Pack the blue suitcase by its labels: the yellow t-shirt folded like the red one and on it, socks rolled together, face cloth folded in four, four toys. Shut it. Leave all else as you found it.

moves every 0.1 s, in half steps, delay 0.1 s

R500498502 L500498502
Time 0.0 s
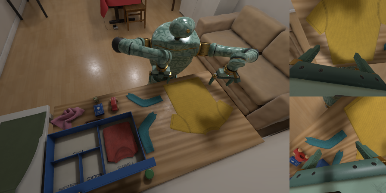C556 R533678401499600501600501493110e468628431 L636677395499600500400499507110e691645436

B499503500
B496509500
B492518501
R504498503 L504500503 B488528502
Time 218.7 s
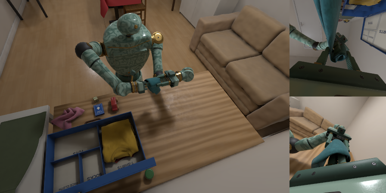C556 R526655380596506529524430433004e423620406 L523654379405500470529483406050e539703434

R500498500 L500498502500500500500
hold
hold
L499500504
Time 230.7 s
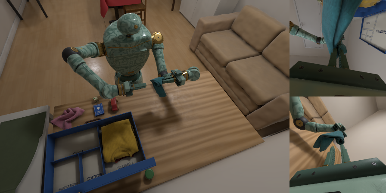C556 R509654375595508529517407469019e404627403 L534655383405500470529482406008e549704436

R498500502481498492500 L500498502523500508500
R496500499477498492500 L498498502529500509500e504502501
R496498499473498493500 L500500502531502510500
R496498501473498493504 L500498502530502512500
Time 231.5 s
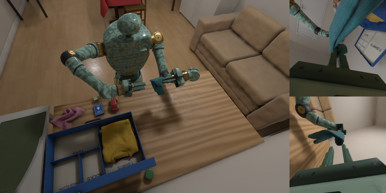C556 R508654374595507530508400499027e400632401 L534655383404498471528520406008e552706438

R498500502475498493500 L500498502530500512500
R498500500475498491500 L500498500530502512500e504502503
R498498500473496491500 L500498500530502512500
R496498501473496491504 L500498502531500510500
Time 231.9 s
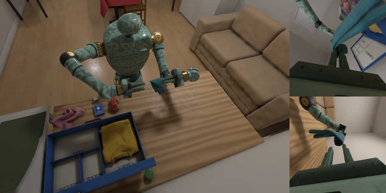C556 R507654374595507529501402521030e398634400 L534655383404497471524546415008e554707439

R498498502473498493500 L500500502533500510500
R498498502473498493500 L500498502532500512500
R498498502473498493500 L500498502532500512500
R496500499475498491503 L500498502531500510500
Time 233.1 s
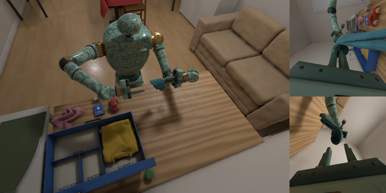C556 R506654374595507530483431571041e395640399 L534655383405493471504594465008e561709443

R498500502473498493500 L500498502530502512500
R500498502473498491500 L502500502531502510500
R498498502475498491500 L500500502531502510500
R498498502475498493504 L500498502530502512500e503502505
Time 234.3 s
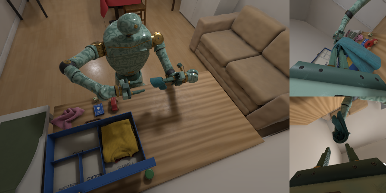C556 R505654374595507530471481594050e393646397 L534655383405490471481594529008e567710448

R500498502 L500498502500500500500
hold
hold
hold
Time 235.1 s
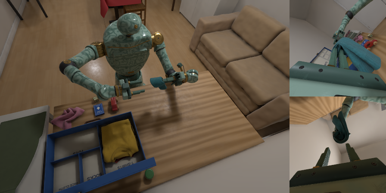C556 R505654374595507530472482594051e393646398 L534655383405490471481593530007e567710448

L500498502526500503500
L500498500532500502500
L500498500534500502497
L500500502534500502500
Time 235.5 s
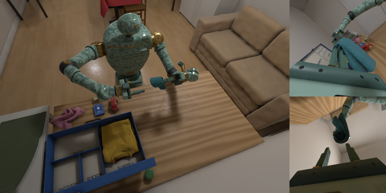C556 R505654374595507530472482594051e393646398 L534655383405495469480585548006e570709449

L500500502534500502500e518490503
L500500502534500502500
L500498502534500502500
L502498502534500502500
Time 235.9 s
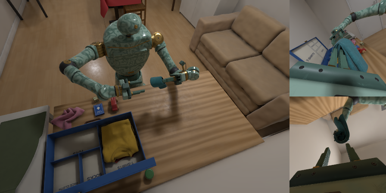C556 R505654374595507530472482594051e393646397 L534655382405500468478570568006e575707450

L502498502534500502500
L500498502534500502500
L500500502534500502500
L500500502534500502500
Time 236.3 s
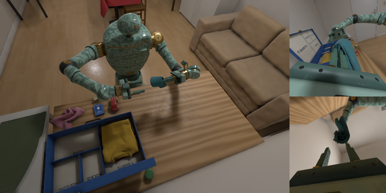C556 R505654374595507530472482594051e393646398 L534655383405506469477551583006e579703451

L500498502534498504500
L500498500533496506500
L500498502533496506500
L500498502533496506500
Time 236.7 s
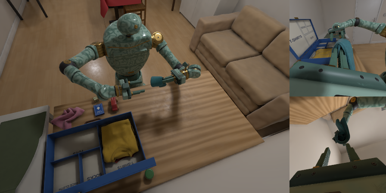C556 R505654374595507530472482594051e393646398 L534655382405510470474528592006e583699452

L500498502533494506500
L500498502531494508500
L500500502533496508500
L500498502533496506500
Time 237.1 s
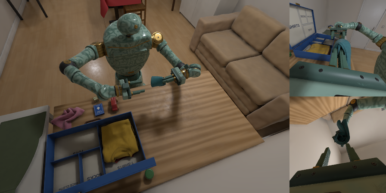C556 R505654374595507530472482594051e393646398 L534655383406512469470503595006e586697453

L500498502533496506500
L502498502533496506500
L500500502533496506500
L500500500533494506500
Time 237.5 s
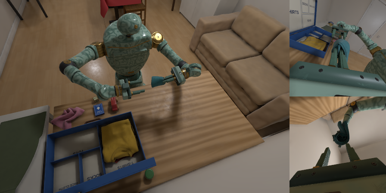C556 R505654374595507530472482594051e393646398 L534655383406515470467478592006e589693454

L500498500533494508500
L500498502531496508500
L500498502526496505500
L500498502518498503500
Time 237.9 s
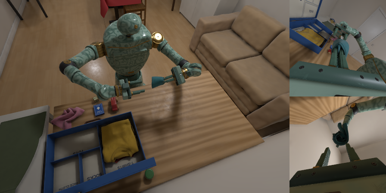C556 R505654374595507530472482594051e393646398 L534655383406517471466458584006e591691455

L500498502
L500500502502500500500
hold
L500498502
hold
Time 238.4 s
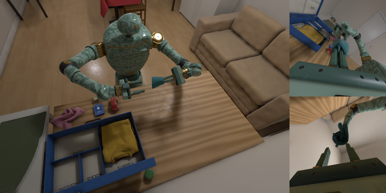C556 R505654374595507530472482594051e393646398 L534655383406518471466451580006e591690456

hold
R488496498497500508503 L498498502504498501500
R476494496491498515508 L496500501508498501500
R465490494486498522500 L494500501512498502500
R461490491485498526505 L494502501515498505500
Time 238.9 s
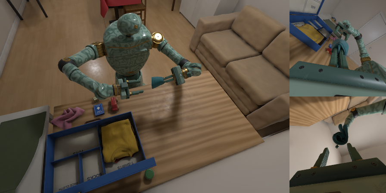C556 R502654373594515530472484595059e392643399 L533655383406518471466448578006e592689456

R463490489484498530500 L492504501515496505500
R469490492482498531506 L490504498516496503500
R476490496482498531500 L490504498516498503500
R482490497482498531505 L488506498516498503500
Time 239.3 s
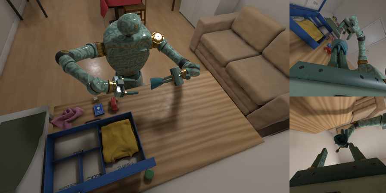C556 R495652371588538528474491596070e392633403 L532656382406519471466439571006e592689456

R492490499484496532500e528464511 L486508498518496503500
R498490502486496532505e531472508 L486508498520496504500
R503490505488498532500e535474506 L484508497520494504500
R505490505488498532505e542474506 L480512496522494504500
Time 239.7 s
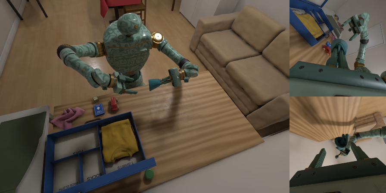C556 R493650370577560524473496596080e397625406 L529658381406520471466429562006e592688455

R507490505486496532500e546476504 L478512496522496504500
R507492505486496530505e548478503 L478514496522496504500
R507494505486496530500e548480505 L478512496522496504500
R509496506486496532500e553480508 L476512496520494504500
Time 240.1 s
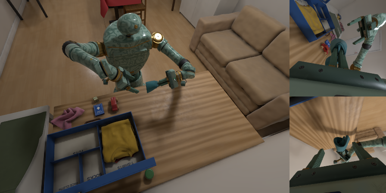C556 R494649371562576520472498596090e406620407 L525660380407521471466420550006e591688455

R517504507488498532500e561480511 L477510494520494504500
R525514511490500533500e567484510 L477510494520496504500
R534524514490500533500e570494507 L477508494520496504500
R540530517490500531500 L477508494518494503500
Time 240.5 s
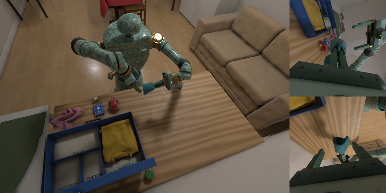C556 R498651372540591512470500595090e419616409 L519663378407523472467412535006e590688453

R536528515494500523500 L480504496514496502500
R526520511495500515500 L486504498510498502500
R511510504497500508500
hold
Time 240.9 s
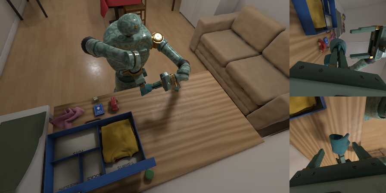C556 R505656375525596508470500595090e432616411 L516665377407524472468409526006e589687451

R500498502
R500498502500500500500
hold
hold
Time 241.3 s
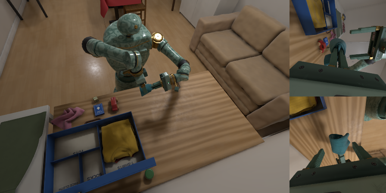C556 R505656375525597508470500595090e432616411 L516665377407524471468409526006e589687451

hold
hold
R503510505500500500504
R507522507500500500510
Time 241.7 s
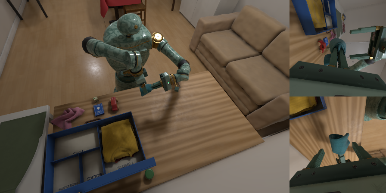C556 R505656375525597508470500595090e433616411 L516665377407524471468409526006e589687451

R509536508
R511542508500500500497
R513548508
R513546508
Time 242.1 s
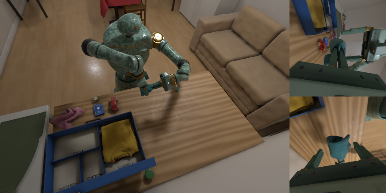C556 R507665376525597508470500595097e432618409 L516665377407524472468409526006e589687451

R509538506
R506524503
R502512502
hold
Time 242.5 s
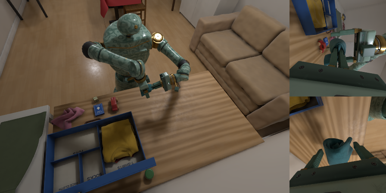C556 R509672377525597508470500595097e432620407 L516665377407524472468409526006e589687451

hold
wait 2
R500498500500500500491
hold
hold
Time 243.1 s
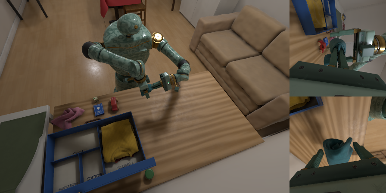C556 R509672377525597508470500595096e432620407 L516665377407524471468409526006e589687451

hold
R500498500500500500488
hold
hold
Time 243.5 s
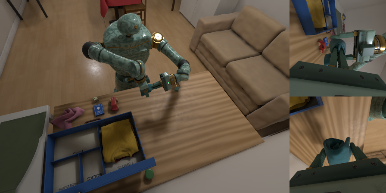C556 R509672377525597508470500595076e432621407 L516665377407524472468409526006e589687451

hold
R500498500500500500487
hold
R500500500
hold
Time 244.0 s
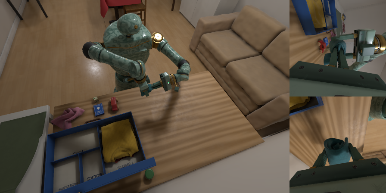C556 R509672377525597508470500595063e432621407 L516665377407524471468409526006e589687451

R500498500500500500490
R500498500500500500490
R500498500500500500490
R500500500500500500490
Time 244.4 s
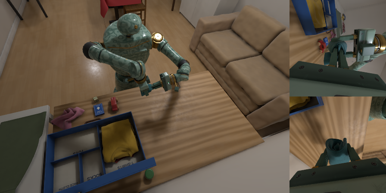C556 R509672376525597508470500595053e433621407 L516665377407524471468409526006e589687451

R500500500500502500493
hold
hold
hold
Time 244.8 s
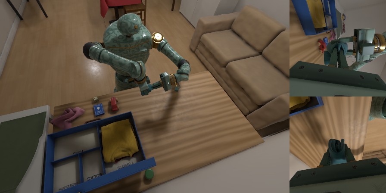C556 R509672376525597508471499596036e433621407 L516665377407524471468409526006e589687451

R500498502498498500495
hold
R500498500500500500500
hold
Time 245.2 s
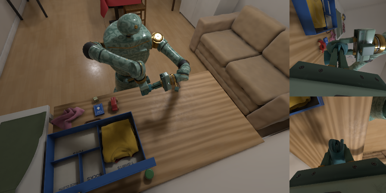C556 R510672376525597507470500595031e433621407 L516665377407524471468409526006e589687451

hold
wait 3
R498498502
hold
R500498502
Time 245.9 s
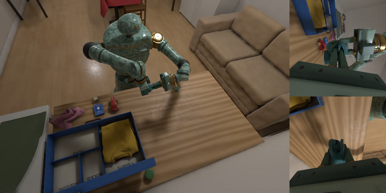C556 R509672376524597508471500596031e433621407 L516665377407524471468409526006e589687451

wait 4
R500498502500500500497
R500498502500500500496
hold
R500498500500500500497
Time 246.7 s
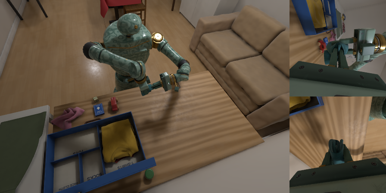C556 R509672376524597508471500596028e433621407 L516665377407524471468409526006e589687451

hold
R500500502500500500497
hold
R498498502500500500497
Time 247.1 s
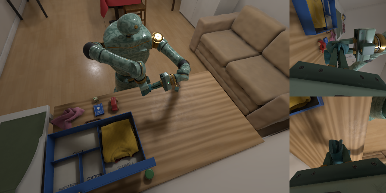C556 R510672376524597508470500596023e433621407 L516665377407524471468409526006e589687451

hold
hold
R500498500498500500497
hold
